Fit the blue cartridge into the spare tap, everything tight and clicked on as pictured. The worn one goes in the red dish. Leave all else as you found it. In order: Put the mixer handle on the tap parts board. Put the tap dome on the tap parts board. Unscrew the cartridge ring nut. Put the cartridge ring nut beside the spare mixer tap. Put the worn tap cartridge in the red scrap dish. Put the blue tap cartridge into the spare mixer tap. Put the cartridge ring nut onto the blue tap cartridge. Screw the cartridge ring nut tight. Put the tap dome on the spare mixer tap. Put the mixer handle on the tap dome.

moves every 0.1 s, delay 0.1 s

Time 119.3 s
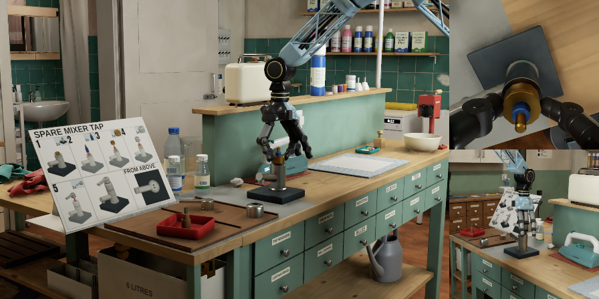C510 R545582717500600500591500542035t500467675i530595676m500525677r470599675e624443670

R501500500500519500500
R500500500500519500500
R500500500500516500500
R500500500500497500500
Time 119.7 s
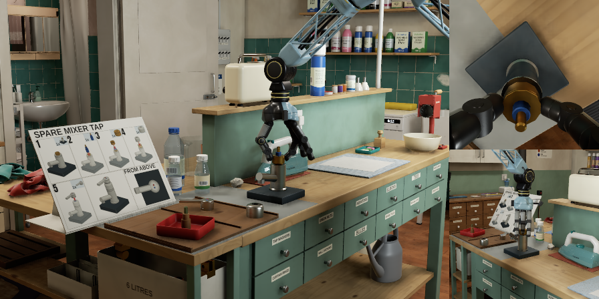C510 R545582716500600500599500517034t500468675i530595676m500525677r470599675e622443666

hold
hold
hold
hold
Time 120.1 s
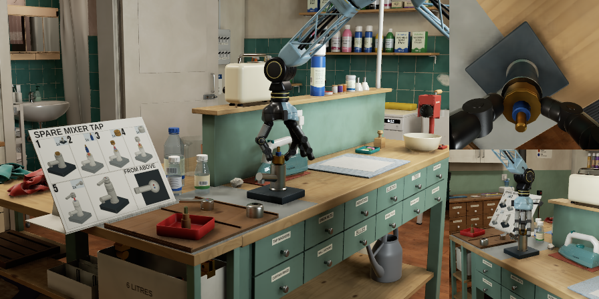C510 R545582716500600500598500520034t500467675i530595676m500525677r470599675e622443667

R500500500500501500500t500519494m500471488
R500500500500502500500t500507498m500490497
R500500500500502500500t500499500m500500501
R501500500500502500500m500501500
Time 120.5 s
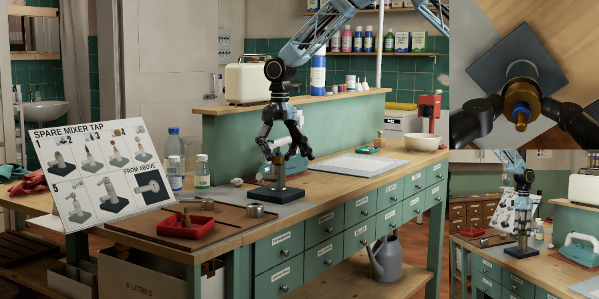C510 R545582716500600500598500518035t500467675i530595676m500526677r470599675e622443666

Rt500499500
hold
R500500501t500497500i500502499m500502500r500502499
Rt500493500i500511495m500510500r500510494
Rt500487500i500516491m500515500r500514491
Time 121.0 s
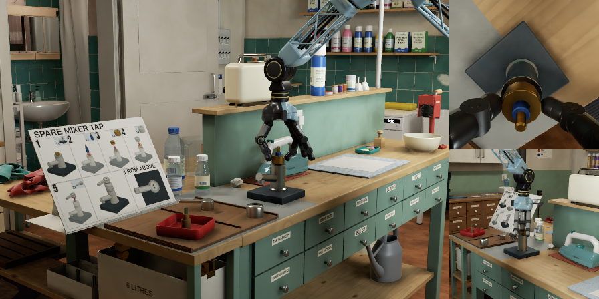C510 R545582716500600500599500516040t500464675i530595675m500528678r470599675e622443666

Rt500491500i500520488m500512500r500514491
Rt500496500i500518488m500506500r500514490
R500498500t500499501i500513491r500512491
R500489500t500496501i500507494m500504501r500509493
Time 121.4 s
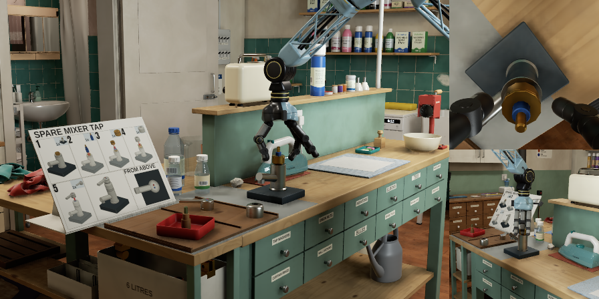C510 R545582716500600500599500516063t500455675i530617663m500541678r470616665e622443666

R500477500t500497501
R501463499t500498500i500502498r500502498
R500455497500498501500i500505496m500502500r500502498
R496455487500490502500
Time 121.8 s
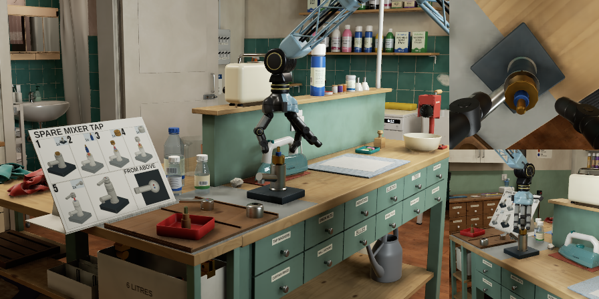C510 R545573716500600500599500516069t500452676i530621660m500545679r470623659e626439665

R491464475499481504500i500502498r500503497
R487484463500472506500
R486502457501467508500
R485512454501465509500r500504496
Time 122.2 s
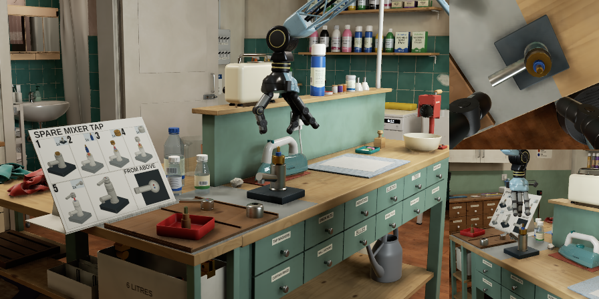C510 R541559706494600500591506541071t500452676i530625657m500546678r470622659e635431662

R484514454502464509500r500504496
R485515454503465509500
R485516454504465510500
R485516454505466510500
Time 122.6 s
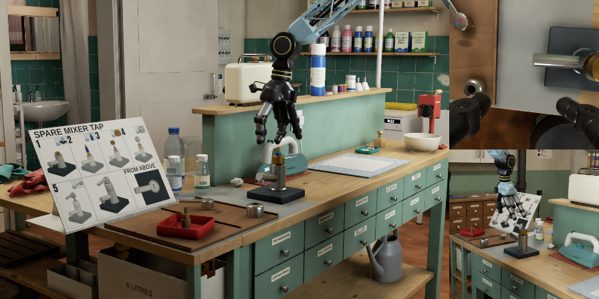C510 R534564686482598497556513582071t500452676i530624657m500546678r470622659e637430661

R485517455506467510500
R486522456507468510500
R487528459507470510500
R489535466506475509500
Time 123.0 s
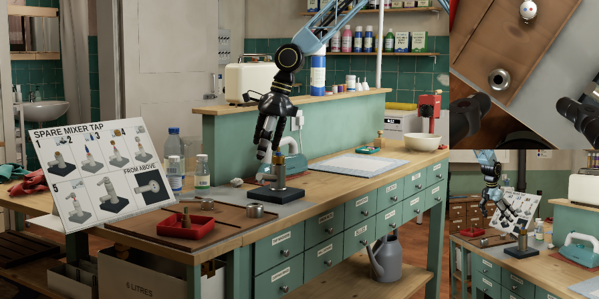C510 R527572667471595494507508599071t500452676i530624657m500546678r470622659e635431662

R491540473505481507500
R495542483504488505500
R498539490502494503500
R499530496
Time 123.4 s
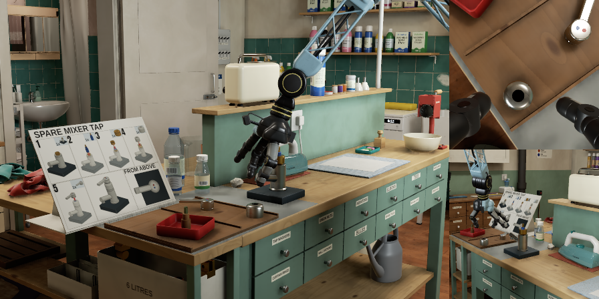C510 R523588655464593493476498597071t500452676i530624657m500546678r470622659e626439662

R500521500500499501500
R500511501
hold
hold
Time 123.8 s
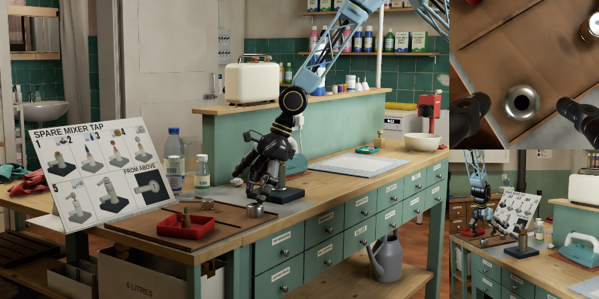C510 R523598654462592492473497596071t500452676i530624657m500546678r470622659e621444663

hold
R500506501t500504500m500496500r500503497
R500513501t500503500m500495499r500502498
R500519500t500512498i500495504m500482496r500499500
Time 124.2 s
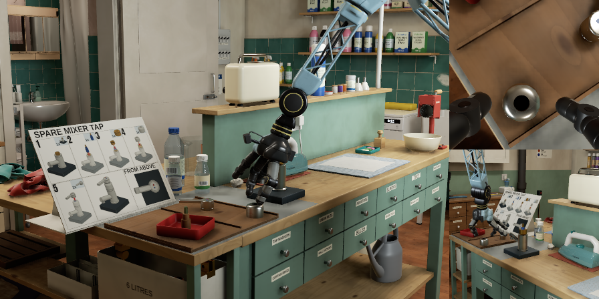C510 R523600654462592492474497596068t500453676i530624657m500544678r470622660e620444663

R501520500t500502500i500500499m500498500r500503497
R500517500i500501499m500503501r500503497
R500512501r500503497
R501506500r500503497
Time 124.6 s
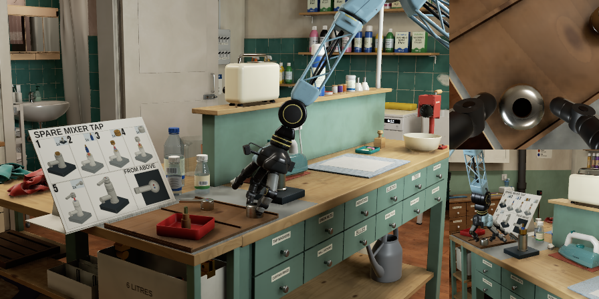C510 R522608654462592492474497596059t500457676i530624657m500540678r470619662e616449664

Rr500503497
Rr500504497
hold
Rt500502500m500498500r500508493
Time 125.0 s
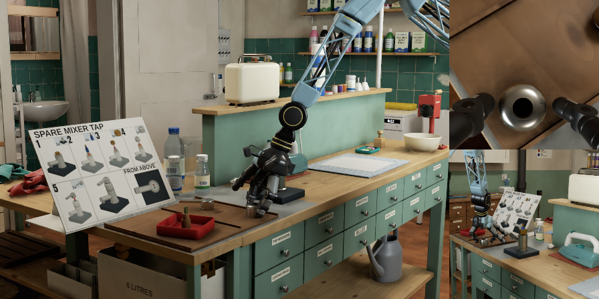C510 R523608654462592493474497596062t500456676i530624657m500541678r470618663e615450664

R500500500t500505500m500495500
hold
Rt500505500m500495500
Rt500505500m500495500
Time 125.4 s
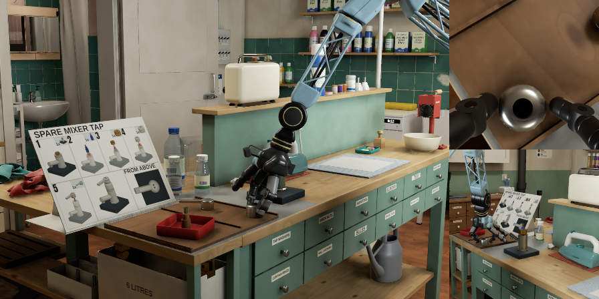C510 R523609654462592493474497596054t500460676i530624657m500537678r470622660e615450664

Rt500505500m500495500
Rt500505500m500495500
Rt500504499m500494498
Rt500512497i500494505m500480494r500499500
Rt500520494i500493506m500468489r500496504
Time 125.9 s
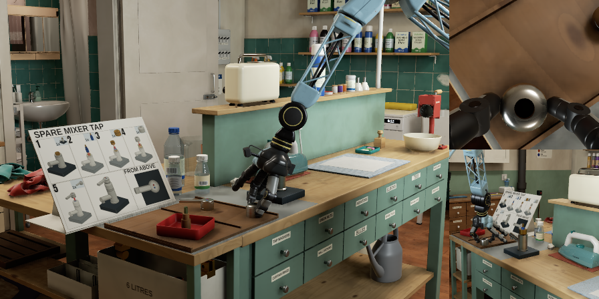C510 R523609654462592493474497596047t500464676i530624657m500534678r470622659e615450664

Rt500523493i500492506m500465487r500493506
Rt500524492i500492506m500465487r500493505
Ri500492506r500493505
Ri500492505r500493505
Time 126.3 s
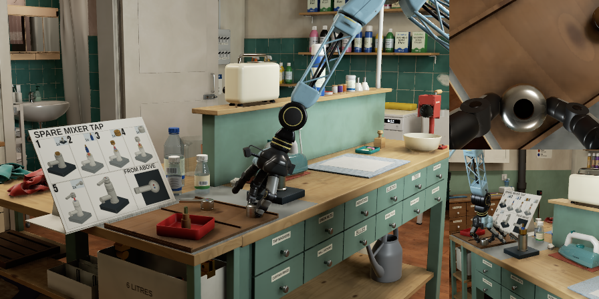C510 R523609654462592493474497596044t500465676i530616664m500532678r470615665e615450664

Ri500492505r500493505
R500498500i500492505
R500492500i500492505r500498501
R500483501i500492504r500501499
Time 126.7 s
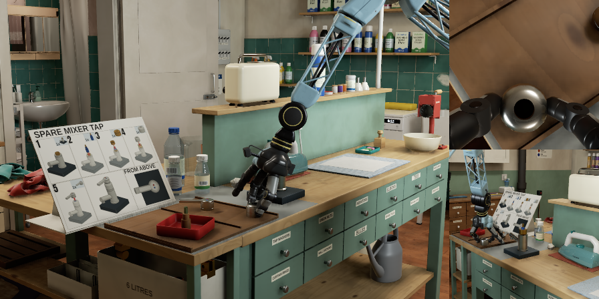C510 R523608654462592493474497596044t500465675i530606670m500532678r470607671e615450664

R501471502500501500500i500492504
R502461504i500494503r500498501e522477501
R504454509500503499500
R506453517500505499500r500496502
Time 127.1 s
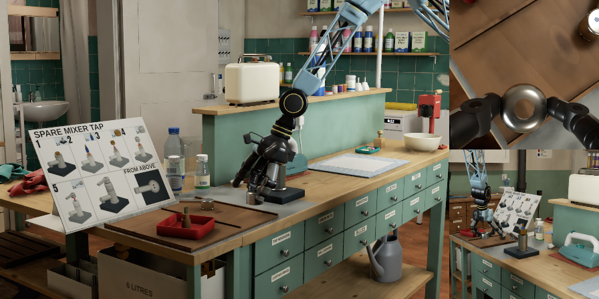C510 R523597655462592493475497597044t500465675i530597675m500532678r470607671e622443664

R508456524500507499500r500496502
R511461532500509498500
R513468538500511498500r500496502
R514473541500513499500
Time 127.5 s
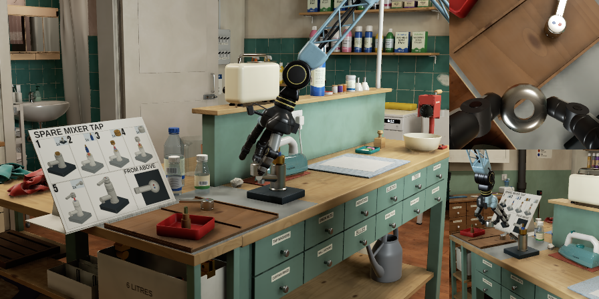C510 R526578665463593497485497599044t500465675i530595676m500532678r470602673e634432663

R514477543500514499500
R515479544500514499500r500497501
R515480545501513500500
R515479545501513500500
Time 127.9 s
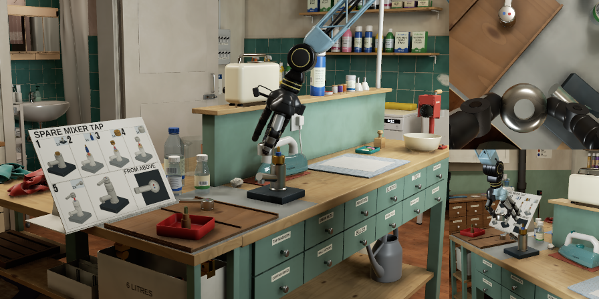C510 R533567683464593503505498600044t500465675i530595676m500532678r470598675e643426664

R515479545501514500500r500498501
R515481545501514500500
R515491544501514501500
R514502542501513501500
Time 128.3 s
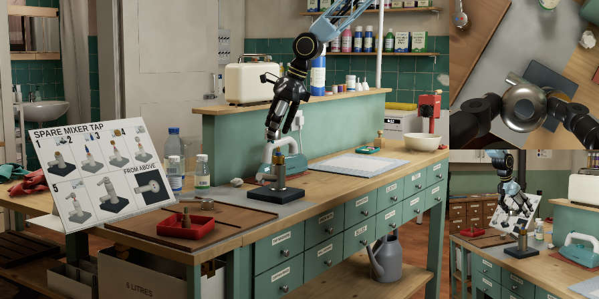C510 R539559703465593511525498597044t500465675i530595676m500532678r470596676e649422664

R510518530500509500500
R505529516500505500500
R502530505
R500521500
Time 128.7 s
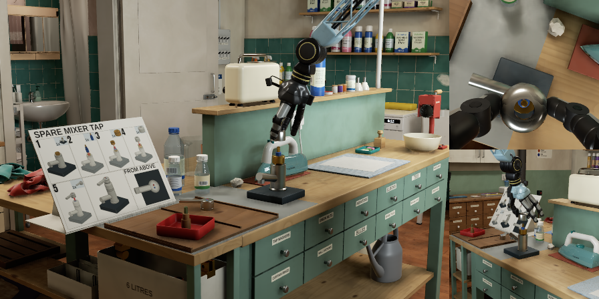C510 R544565716466593516538498592044t500465675i530595676m500532678r470595676e646425667

R501510499
hold
hold
hold
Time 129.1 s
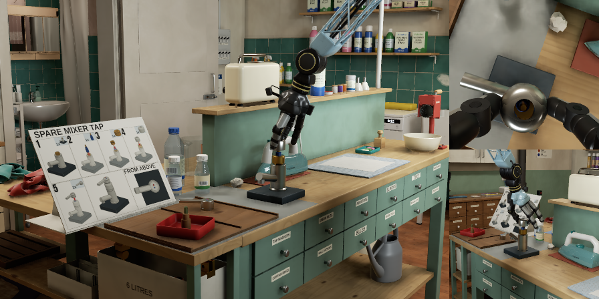C510 R544571716466592517539498592044t500465675i530595676m500532678r470595676e643427668

R500501500
R501502500
R501504500
R501505500
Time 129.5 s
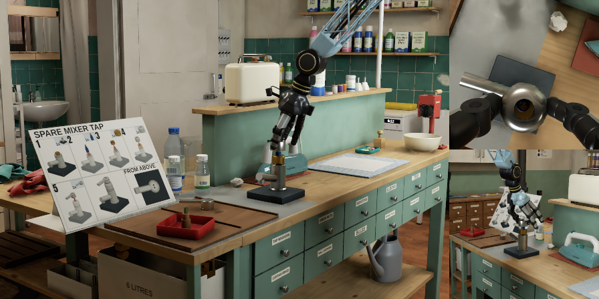C510 R544571716466592517539497592044t500465675i530595676m500532678r470595676e643427668

R501505500
R501505500
R501505500
R501506500
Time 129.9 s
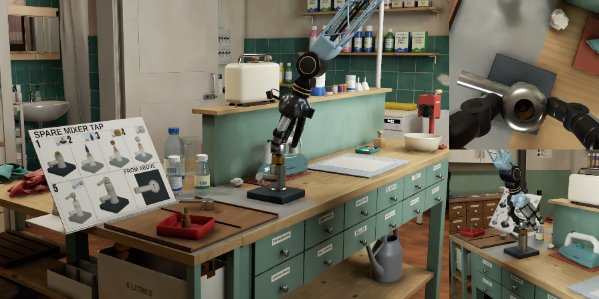C510 R545574716466592517539497592044t500465675i530595676m500532678r470595676e642428668

R501506500
R500505500
R500505500
R500505500
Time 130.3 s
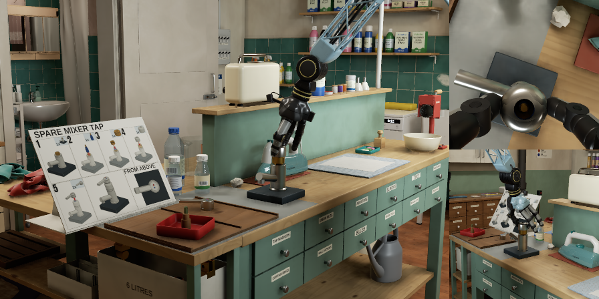C510 R545576716466592517539497592044t500465675i530595676m500532678r470595676e640429669

R500505500
R500505500
R500505500
R501505500
